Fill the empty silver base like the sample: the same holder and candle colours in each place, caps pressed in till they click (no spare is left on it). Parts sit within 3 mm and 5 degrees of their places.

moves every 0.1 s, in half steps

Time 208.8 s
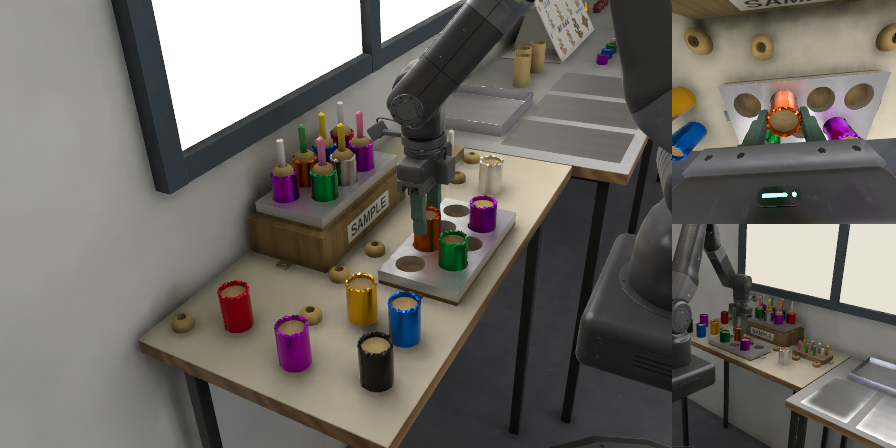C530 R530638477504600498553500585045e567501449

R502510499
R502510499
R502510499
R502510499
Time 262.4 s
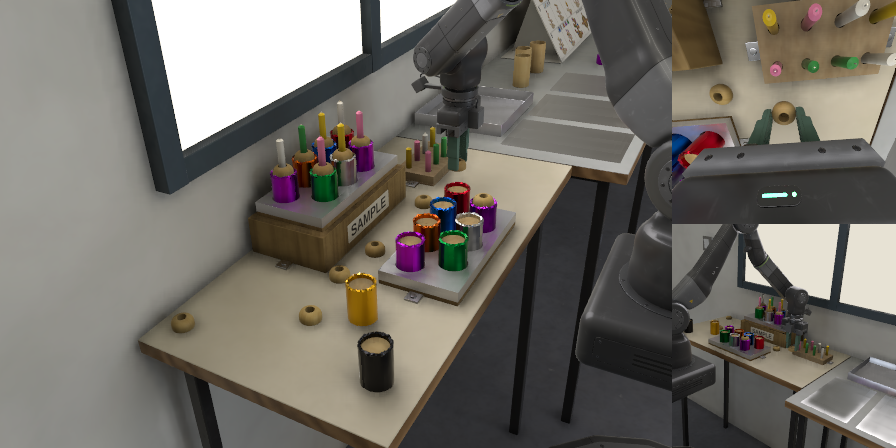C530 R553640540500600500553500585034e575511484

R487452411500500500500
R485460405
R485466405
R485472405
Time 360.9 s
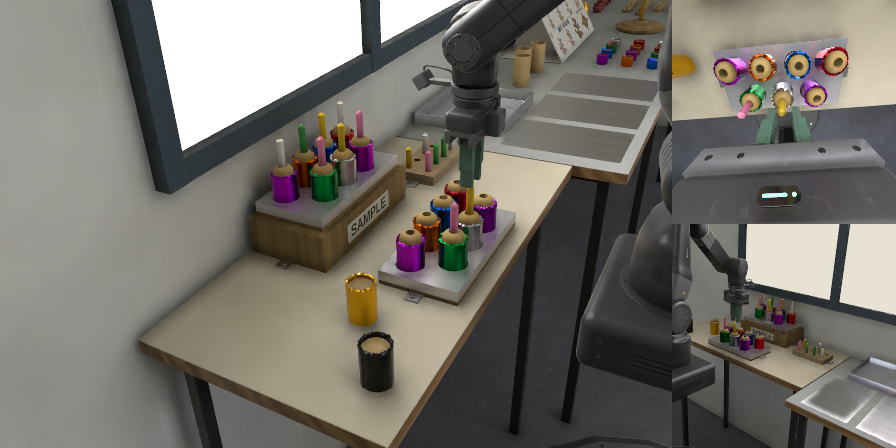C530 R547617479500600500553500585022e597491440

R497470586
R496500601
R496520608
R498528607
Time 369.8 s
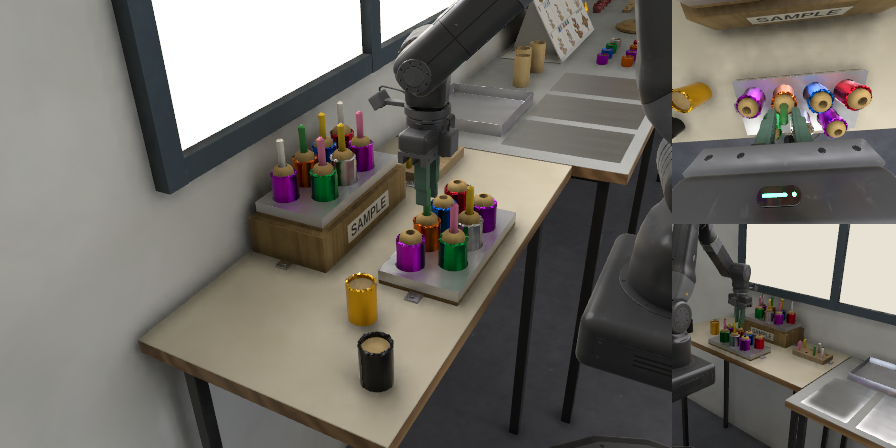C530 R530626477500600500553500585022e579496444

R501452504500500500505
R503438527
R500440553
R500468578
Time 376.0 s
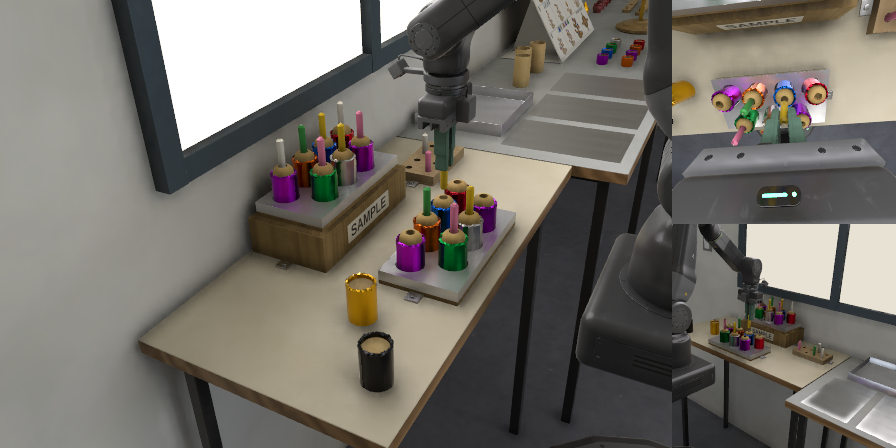C530 R538618491500600500553500585011e587494447

hold
R500502500
R500514500
R500526500
R502528499
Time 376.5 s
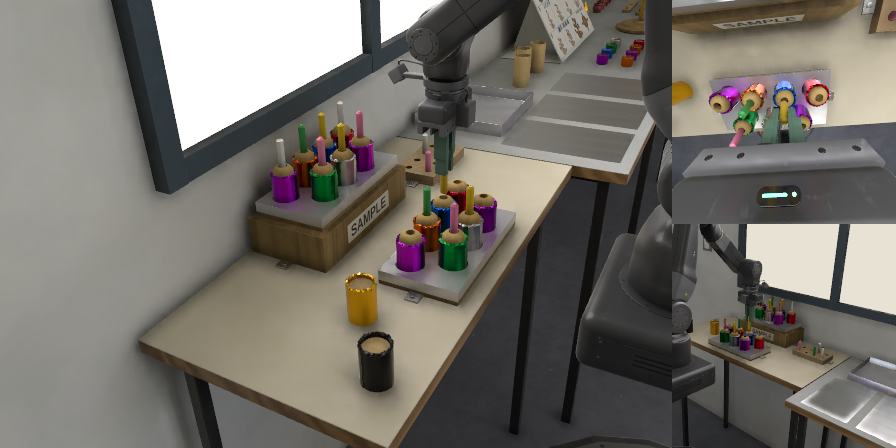C530 R538621491500600500553500585011e585494448

R502526499
R502524499
R502524499
hold
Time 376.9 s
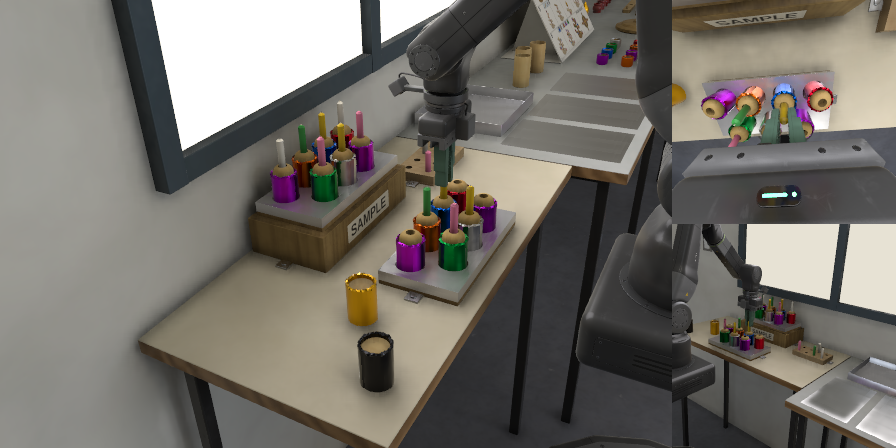C530 R538626491500600500552500585011e581496450

hold
R501504497500500500511
R501500497
hold
R502500499
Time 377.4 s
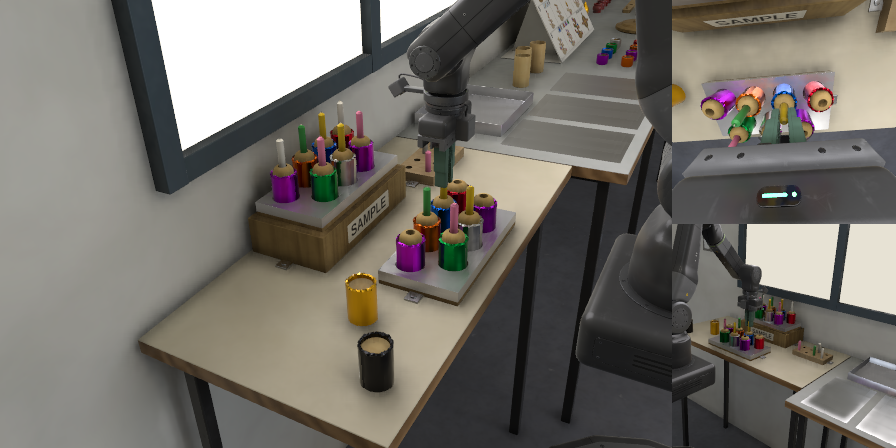C530 R538626491500600500552500585011e581496450

hold
hold
hold
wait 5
R500474500
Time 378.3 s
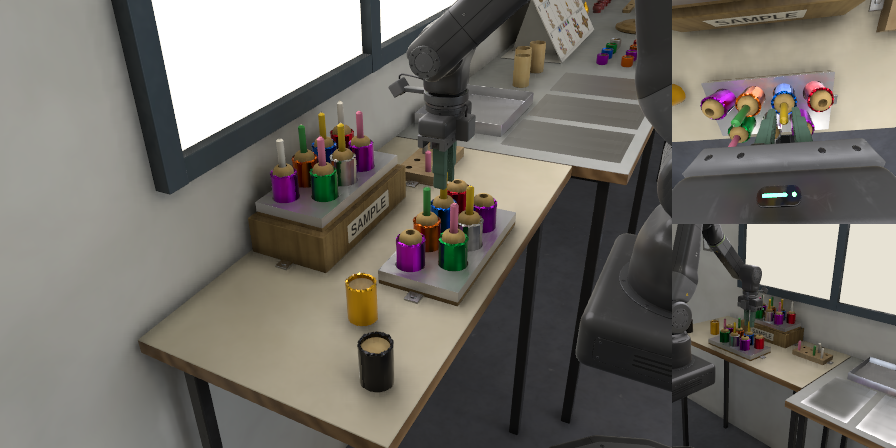C530 R539625491500600500552500585022e581496450

R502448506500500500505
R503440531
R501450563
R500482589
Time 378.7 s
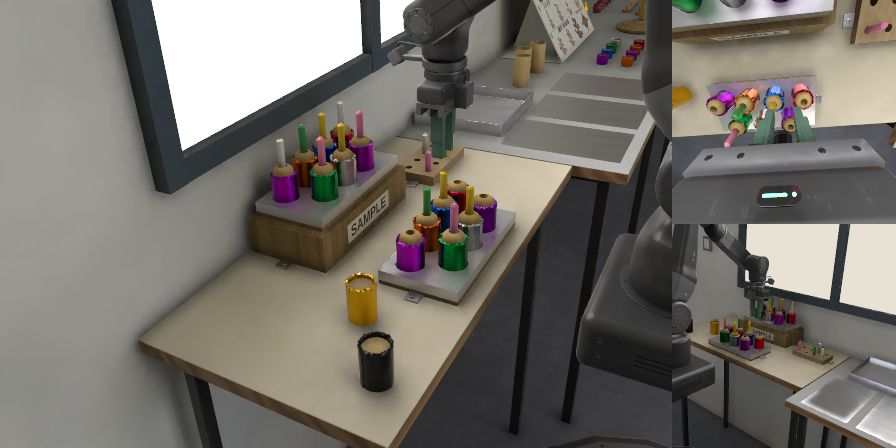C530 R539614500499600500552500585027e587494449

R500514602
R501532604
R503538603
R503540603
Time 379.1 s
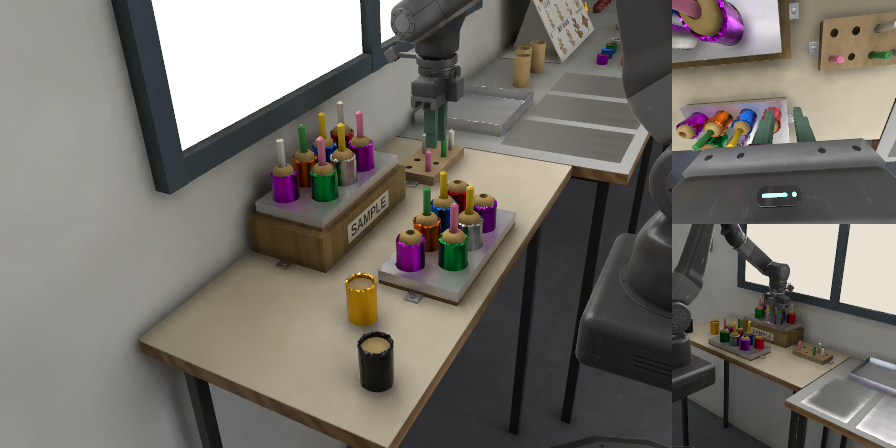C530 R539621523500600499553501585027e579500464

R503540603
R502540601
R500540596
R500532578
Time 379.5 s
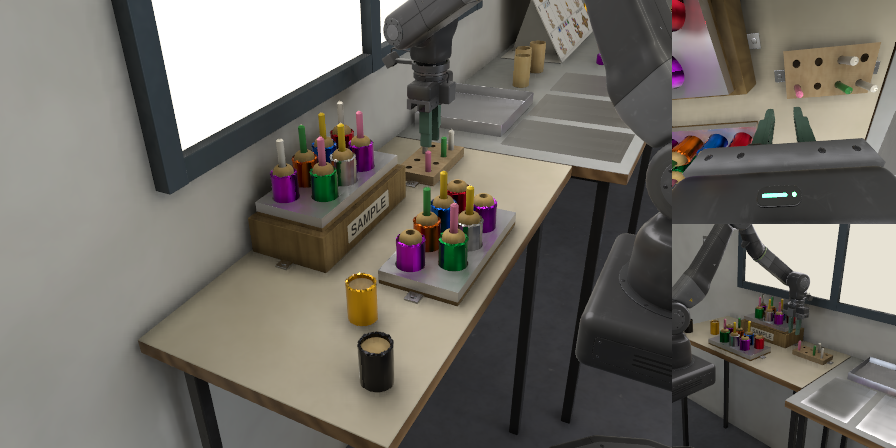C530 R539630544500600499553501585027e572510480

R501522557
R502510529
hold
hold
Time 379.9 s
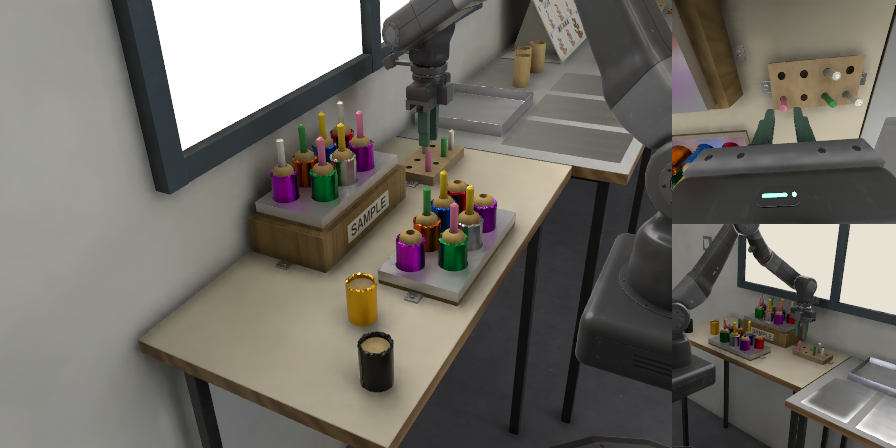C530 R539632550500600500552501585027e571514486

hold
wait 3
R499498496
hold
hold
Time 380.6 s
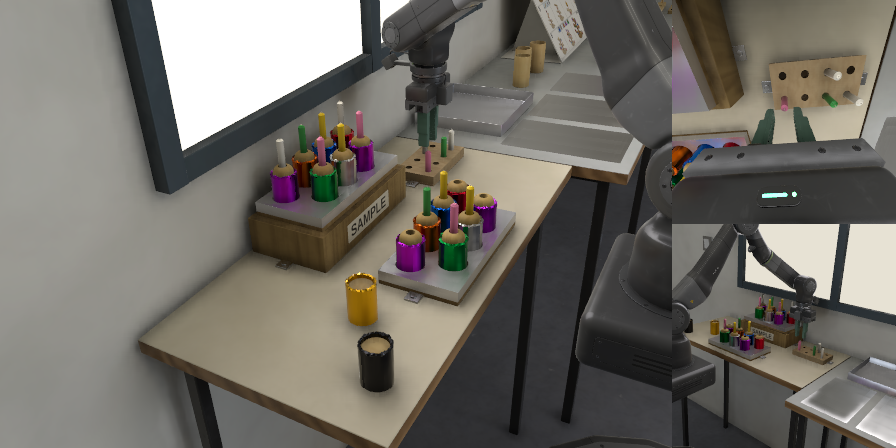C530 R539632550500600500552500585027e571514486

hold
R501520497
R504542499
R502548499
R501540497
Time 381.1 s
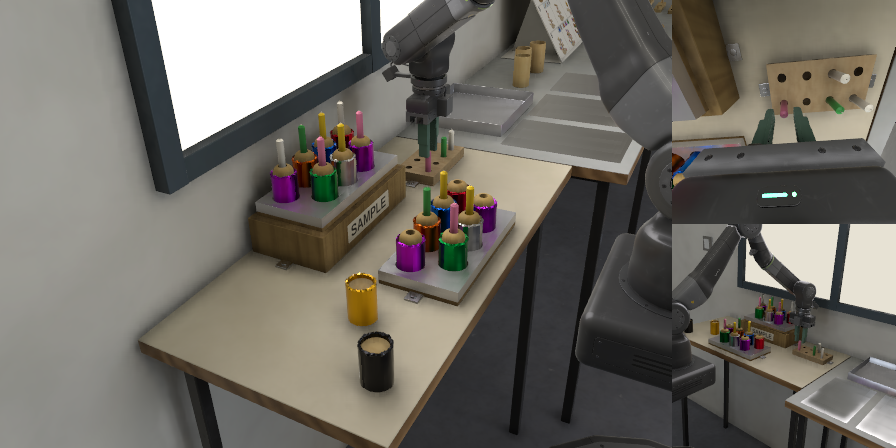C530 R539639550500600500553500585027e568517489

R501522497
R501506497
hold
R501498497500500500479
hold
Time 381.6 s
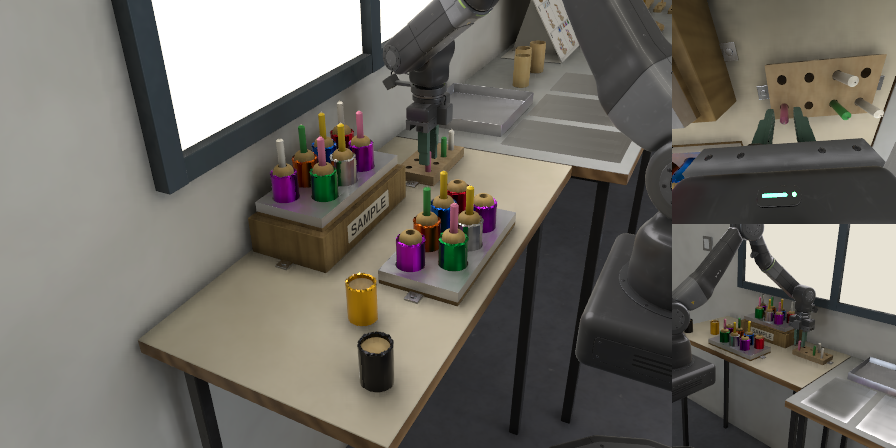C530 R539642550500600500552500585027e567518490

hold
hold
hold
hold
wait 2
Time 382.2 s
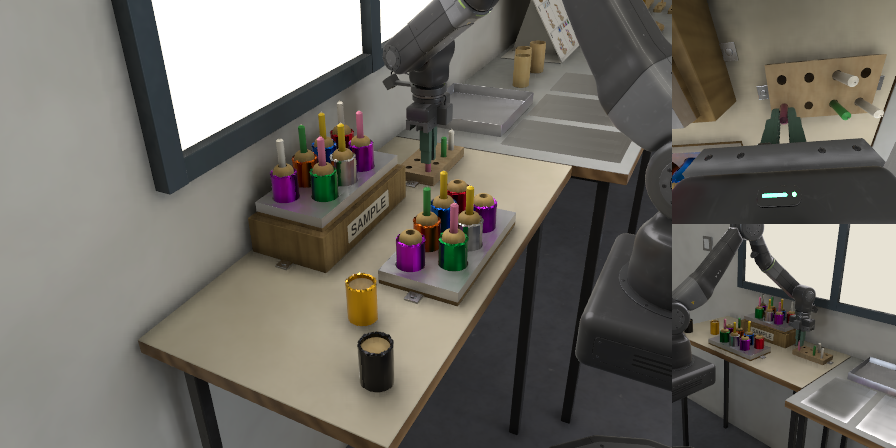C530 R540642550500600500552500585011e567518490

R501472497
R502444493
R508424469
R517424439
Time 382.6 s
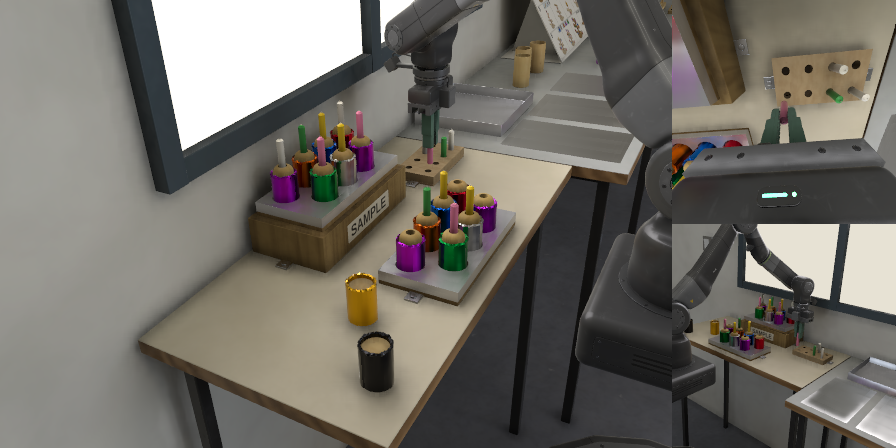C530 R541631546500600500552500585011e571513485

R524436413
R528454399
R530468394
R530476392
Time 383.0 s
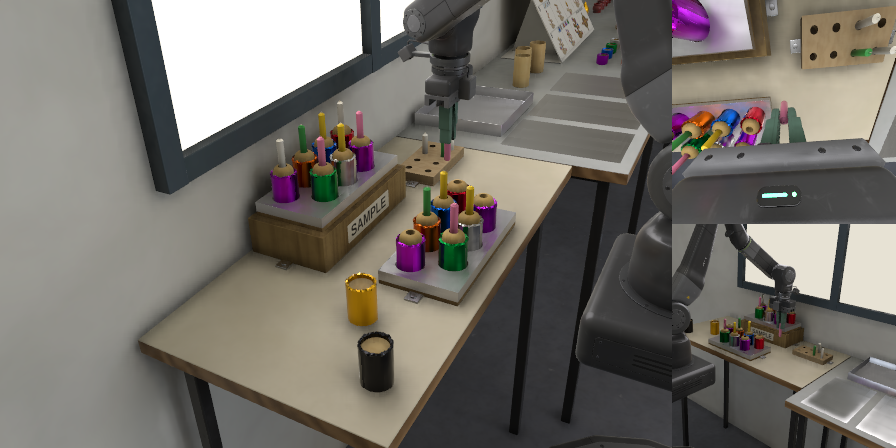C530 R546621524500600500553500585011e580501468

R530478392
R531480389
R531482389
R530486394
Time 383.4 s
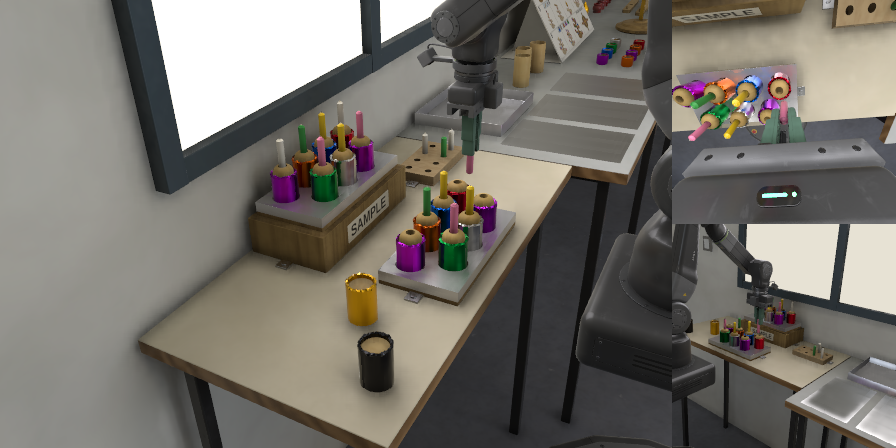C530 R552617501500600500552500585011e591493451

R525494415
R517504441
R508506469
hold
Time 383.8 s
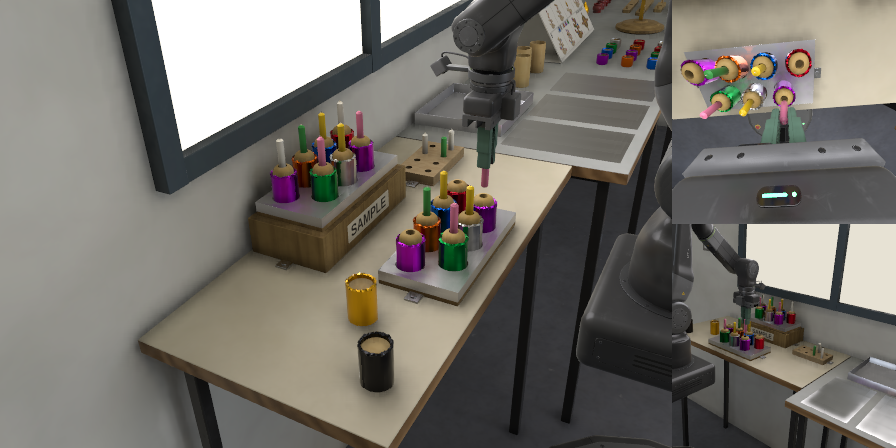C530 R555618490500600500552500585011e598491443

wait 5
R500500500
hold
hold
R500514500
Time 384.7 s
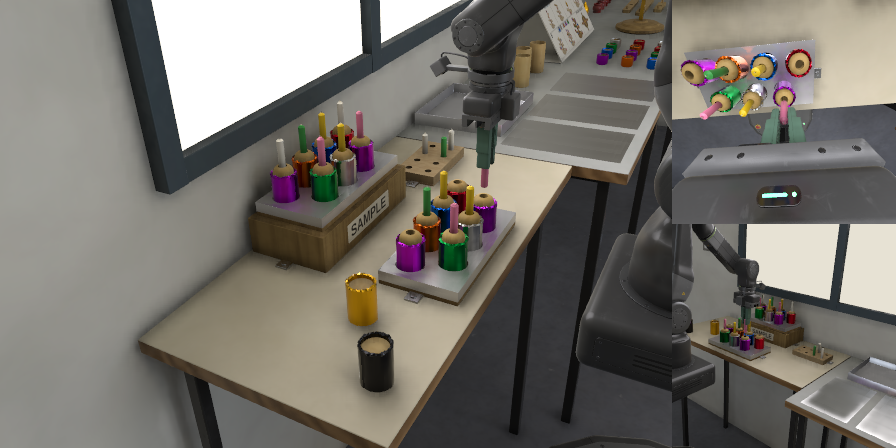C530 R555618490500600500552500585011e597491444

R500528500
R500530500
R502526499
R502524499
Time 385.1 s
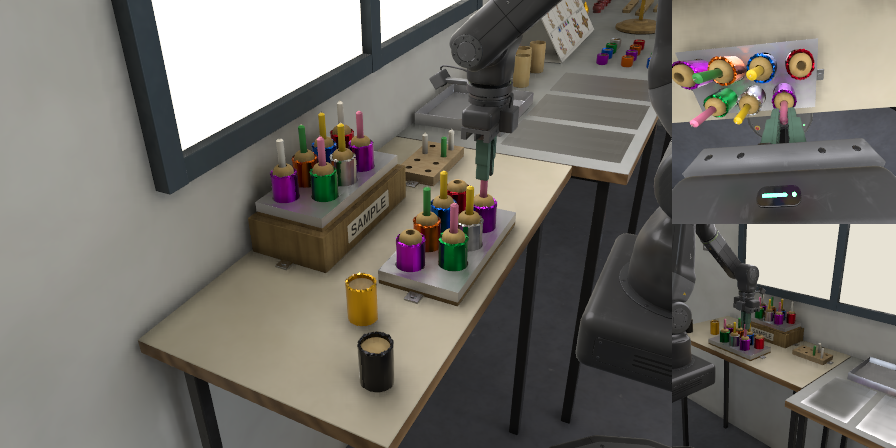C530 R555624490500600500552500585011e593492447

R500524500
R500518500
hold
hold
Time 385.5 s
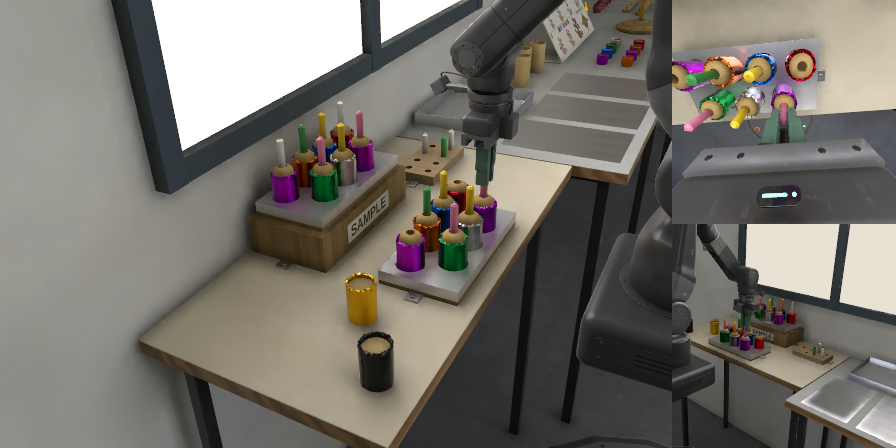C530 R555626490499600500552500585011e591493448

R502506499499502498511
R502502499
R502500499500500500500
hold
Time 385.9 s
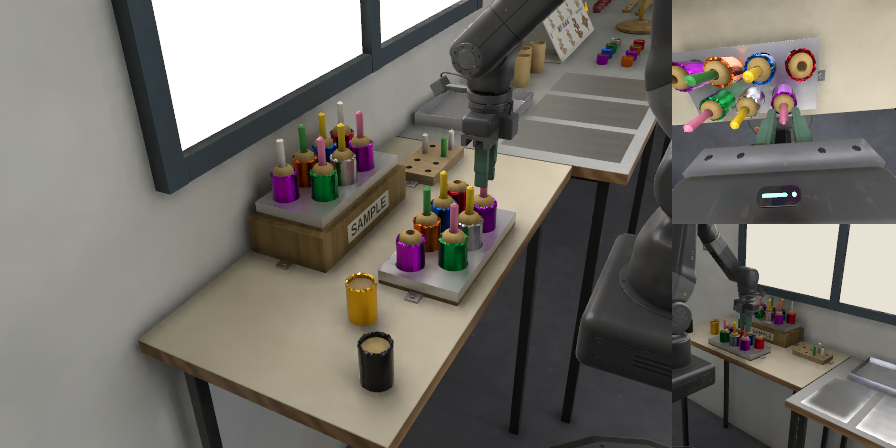C530 R555626490500600500553500585022e591493448

hold
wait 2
R499472498
R499446504500500500505
R501436532
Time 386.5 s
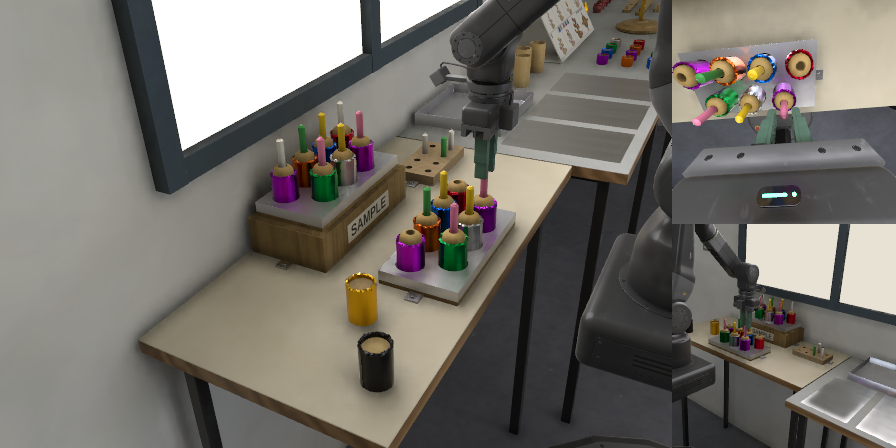C530 R555620490500600500553500585022e595491445

R501446563
R498472590
R497502605
R499522611
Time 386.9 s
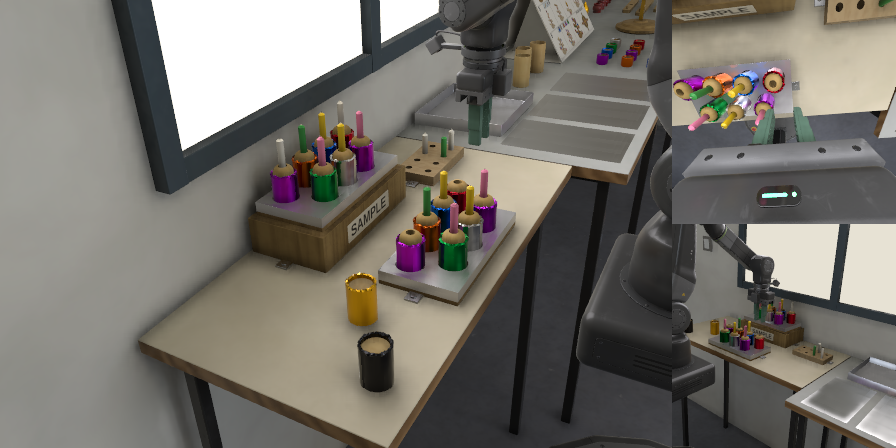C530 R555614508500600499553501585027e594493451

R499528611
R498530609
R500530608
R500530608
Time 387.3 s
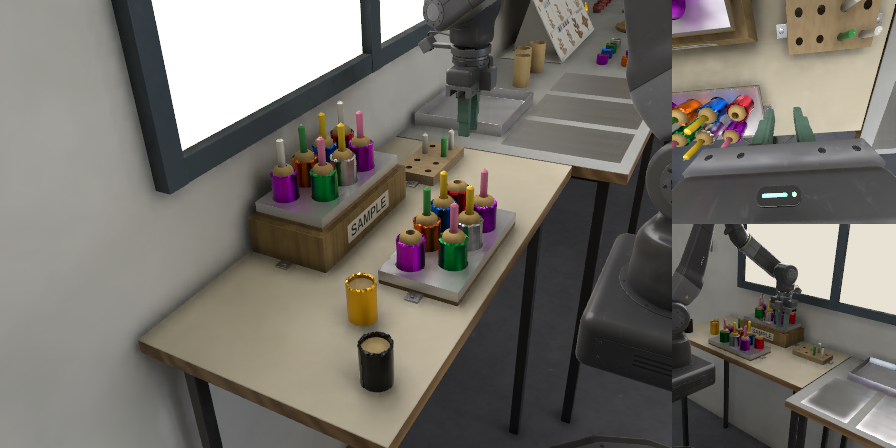C530 R555619529500600499553501585027e585500469

R500530606
R498530607
R498528607
R500528606
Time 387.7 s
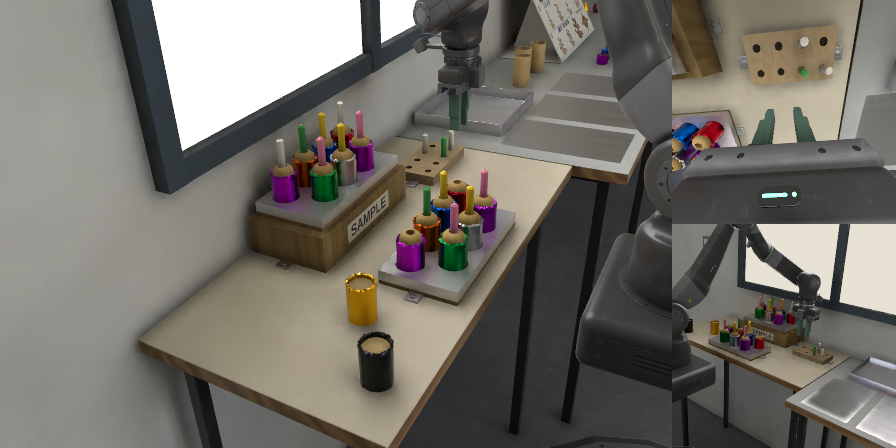C530 R555627556500600499553501585027e580511487

R500528602
R500522583
R498516560
R500506530
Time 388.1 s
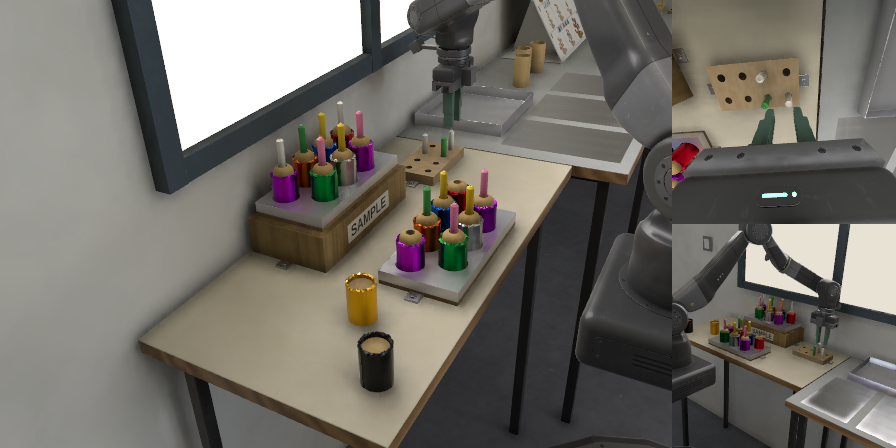C530 R555632574500600499553501585027e577522500

hold
hold
hold
hold
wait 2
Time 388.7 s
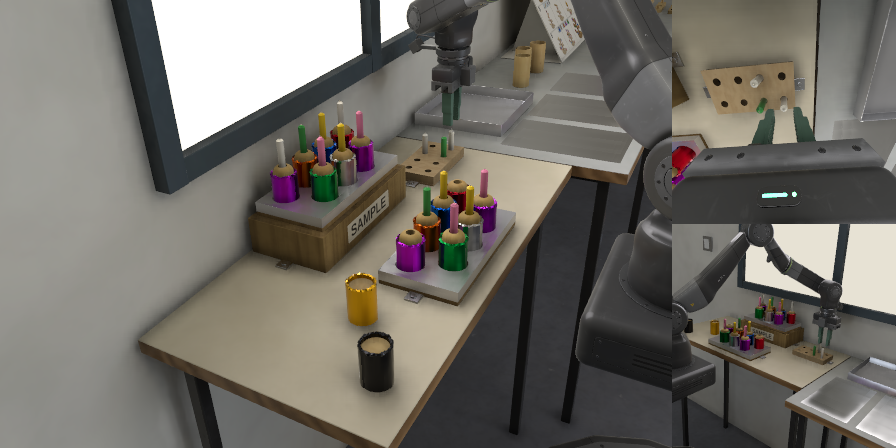C530 R555632576500600500553500585027e577522501

R501498496
hold
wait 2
R501520497
R501540497
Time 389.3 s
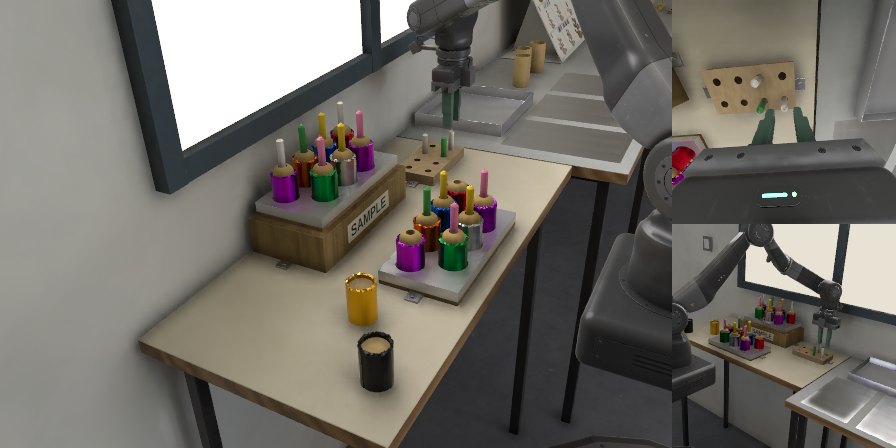C530 R555634575500600500553500585027e577523502

R501548497
R501538497
R501522497
hold
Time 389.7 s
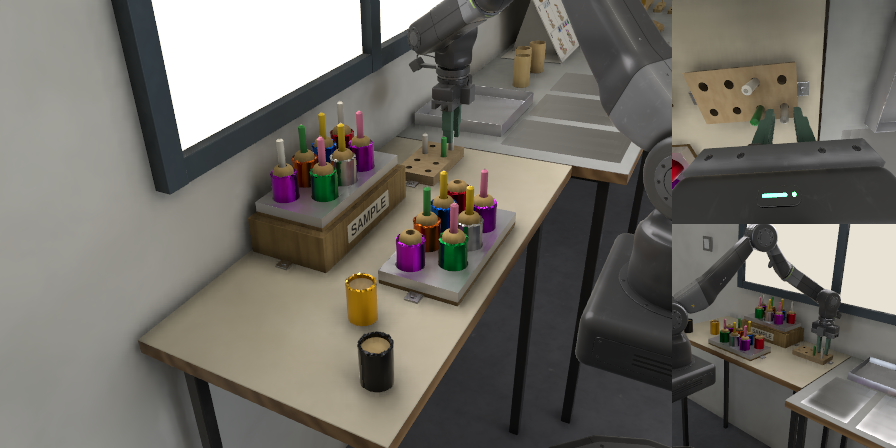C530 R555642575500600500553500585027e575527505

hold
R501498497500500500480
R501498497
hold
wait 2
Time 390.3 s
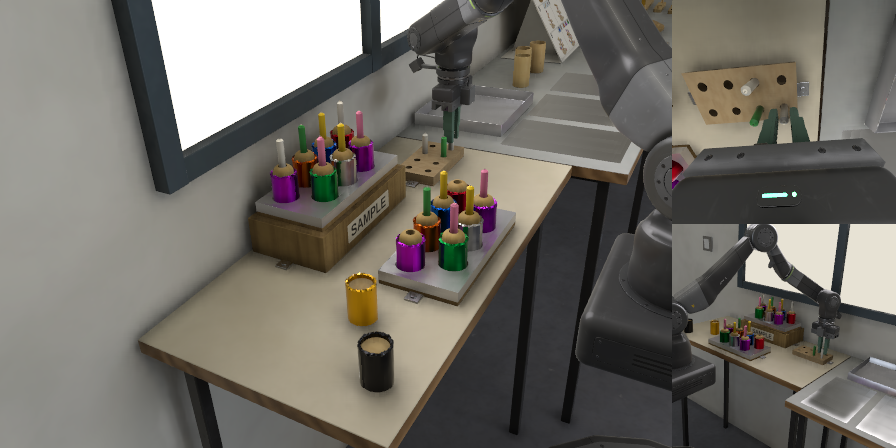C530 R555642575500600500553500585011e575527505

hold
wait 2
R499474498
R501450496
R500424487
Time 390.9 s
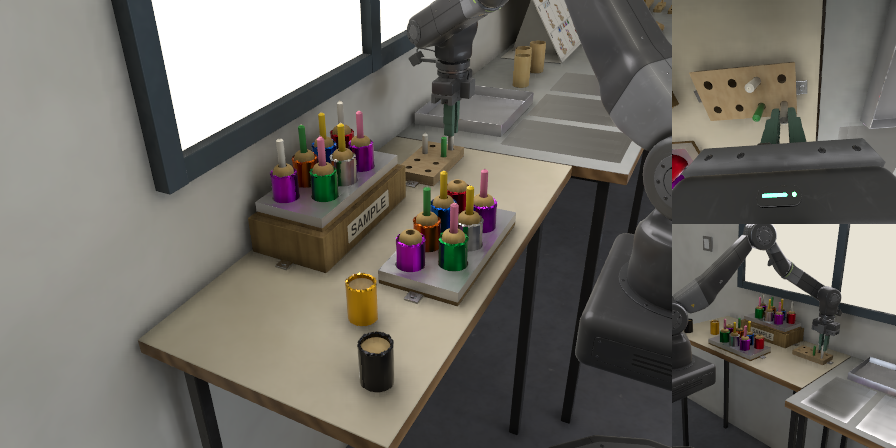C530 R555637575500600500553500585011e576524503

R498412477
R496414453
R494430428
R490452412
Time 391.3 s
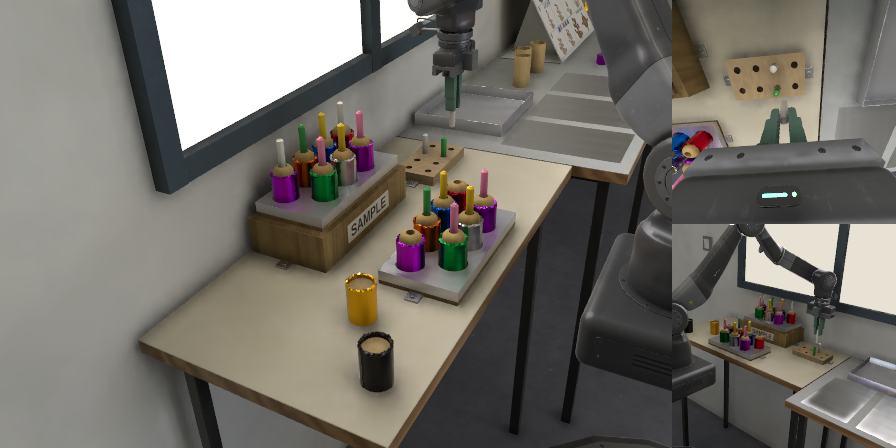C530 R554620566500600500553500585012e580513491

R489472402
R489488398
R490496395
R490500395
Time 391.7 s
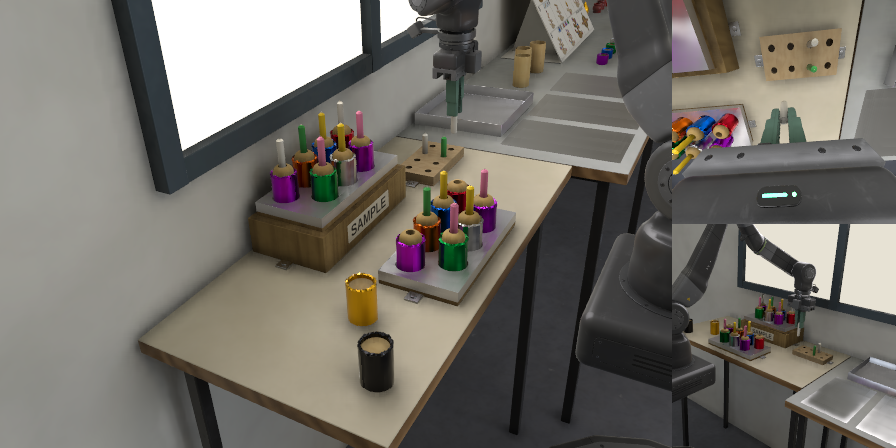C530 R552617545500600500553500585011e582504476

R488502396
R488502396
R490500395
R491500397
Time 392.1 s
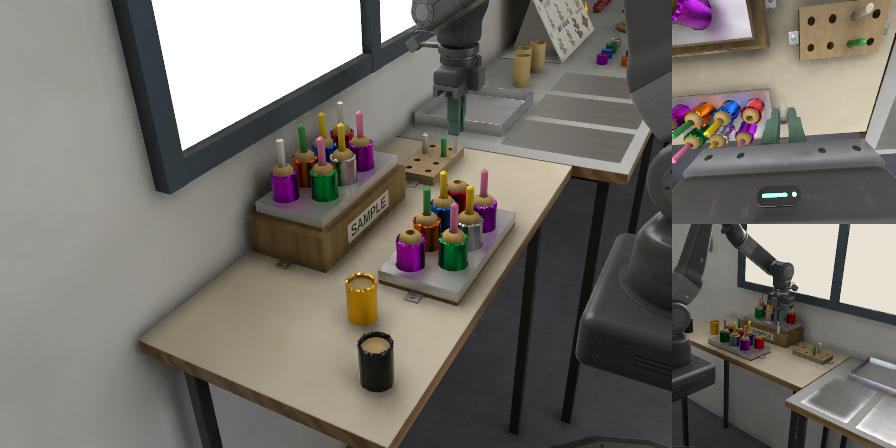C530 R549617522500600500553500585011e585498463

R491500403
R491500420
R494500443
R498502471
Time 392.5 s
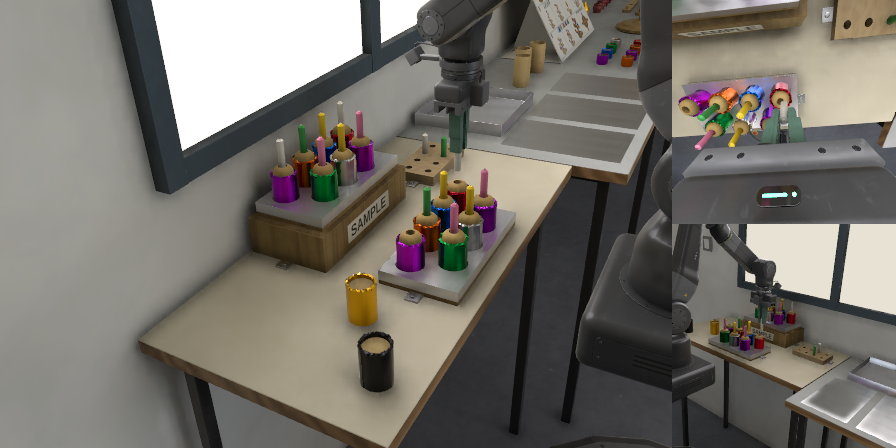C530 R547618505500600500553500585011e588494453

R501500491
hold
hold
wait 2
R500500500
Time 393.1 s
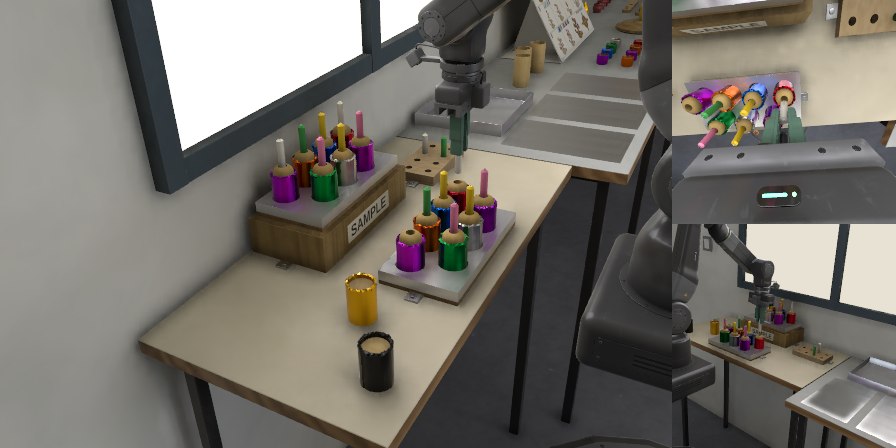C530 R547618504500600500553500585011e588494453

hold
hold
hold
R502514499
R502528499
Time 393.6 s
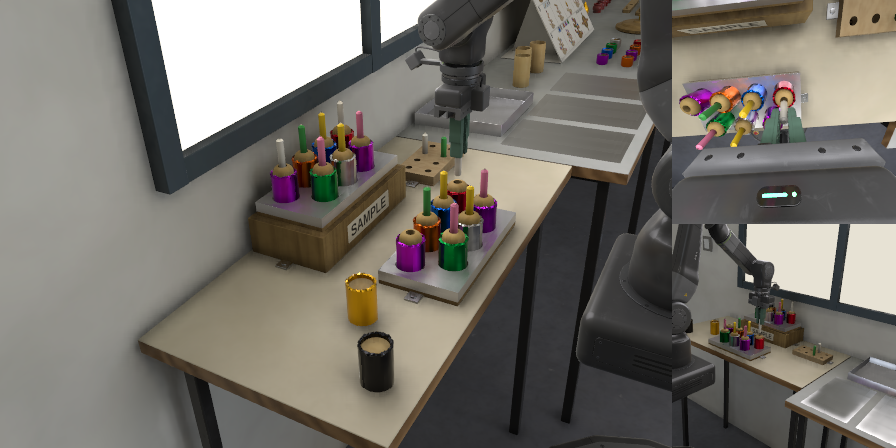C530 R547620504500600500553500585011e587495453

R502530499
R500524500
R500524500
R502524499
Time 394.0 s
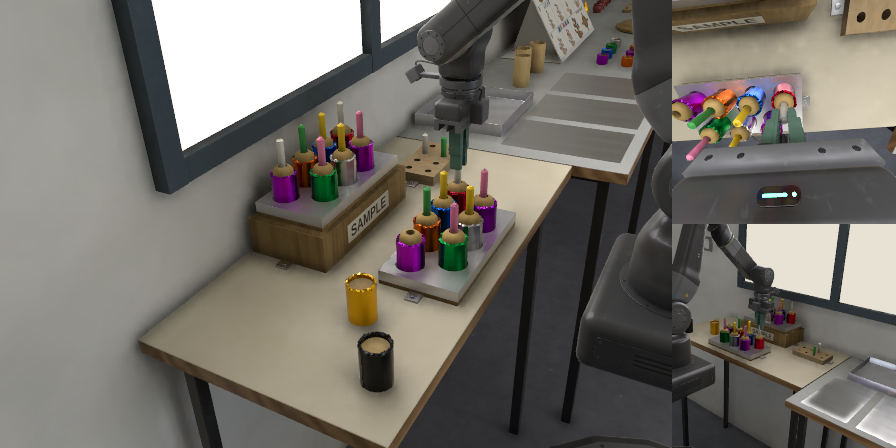C530 R547625504500600500553500585011e583496456

hold
R501510497
hold
hold
R502504499500500500511
